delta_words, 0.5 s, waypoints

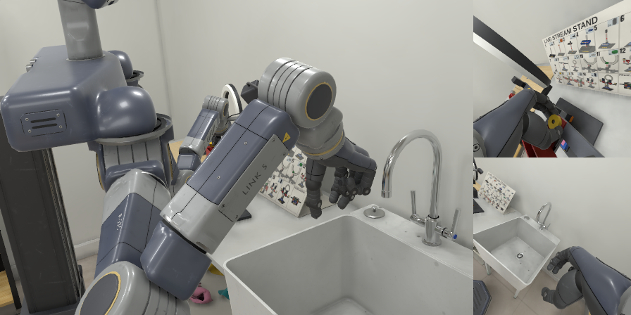R 112 334 655, -11 98 13, 76 0 65, 35, tips 15 22 124, 23 71 126, 7 72 126, -10 41 66, -21 39 60. L -77 589 1555, -5 100 1, -10 0 -99, 21, tips 18 -28 124, 24 -63 125, 6 -65 125, -10 -43 56, -22 -42 51. Base. Camera 828, -3 36 93, 100 8 0

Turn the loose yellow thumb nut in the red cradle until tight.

R right 0 open 1t500500500i500500500m500500500r500500499l500500500 L left 1 up 1 away 1 tipaway 0 open 12t497506500i500494500m500495500r500503503l500502503 B500500500
